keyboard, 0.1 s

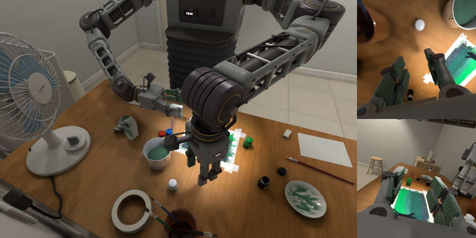R 1 392 451, 92 1 -39, -39 0 -92, 58. L 47 406 221, 0 100 1, -43 -1 90, 44. Camera 525, -2 72 70, 100 3 0

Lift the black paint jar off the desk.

R> d18 s10 L> d15 w1 q9
